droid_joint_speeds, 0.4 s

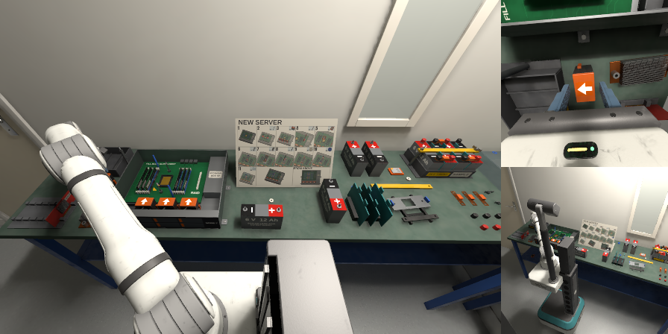R joints 46 65 49 0 67 134, 568 -525 70, -1 1 -100, -1 100 1, 56. Torso joints 555. Base. Head -90 46. Camera -76 69 737, 0 -70 -72, -100 0 0

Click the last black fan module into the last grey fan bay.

[0.00, 0.03, 0.01, 0.00, -0.04, 0.00, 0.49, 0.000, 0.000, 0.000, 0.000, 0.00, 0.00]
